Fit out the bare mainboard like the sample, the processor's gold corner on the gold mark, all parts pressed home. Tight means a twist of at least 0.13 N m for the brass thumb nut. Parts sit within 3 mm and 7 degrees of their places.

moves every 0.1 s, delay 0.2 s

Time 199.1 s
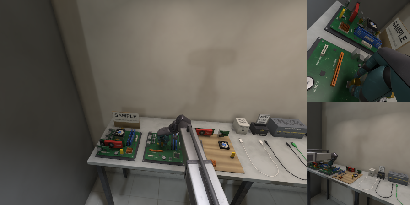C531 R513684425498600499408499538002t517532622i516563622m506534581r492531574l482532565e543632393

Rt493499500i506502500
Rt488503500i511498500
Rt487506500i512495500
Rt493507499i507493499
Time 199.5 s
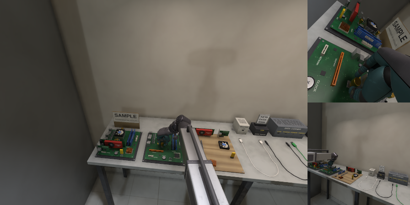C531 R513684425498600499408499538004t511530622i522565623m506534581r492531574l482532565e543632393

Rt502511499i499489498
Rt510516496i493484495
Rt513519495i492483494
Rt515513496i495489496
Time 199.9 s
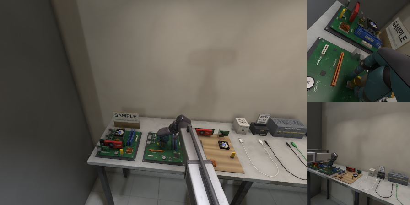C531 R513684425498600499408499538000t505537622i525555621m506535581r492531574l482532565e543632393

Rt515514496
Rt515516494
Rt513517493i497486495
Rt512518492i496485494
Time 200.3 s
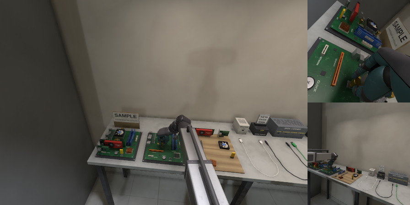C531 R513684425499600499408499538000t511535623i524557622m506535581r492531574l482532565e543632394

Rt511519491i496484494
Rt510520491i497483494
hold
Rt507521491
